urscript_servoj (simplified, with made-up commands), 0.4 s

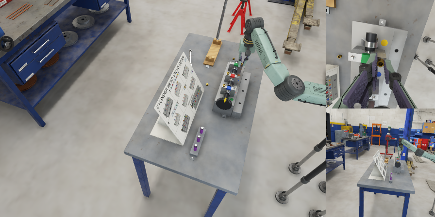R joints -48 107 75 83 -105 -107 26, 767 36 179, 0 1 -100, -91 -41 0, 12. Torso joints 602. Base. Camera 499 1118 1107, 38 -47 -80, -80 -60 -3
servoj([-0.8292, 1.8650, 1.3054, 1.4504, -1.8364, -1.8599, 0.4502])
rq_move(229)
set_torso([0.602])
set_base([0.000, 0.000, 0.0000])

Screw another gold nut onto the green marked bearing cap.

servoj([-0.8235, 1.8511, 1.2940, 1.4420, -1.8214, -1.8678, 1.3225])
rq_move(239)
set_base([0.000, 0.000, 0.0001])
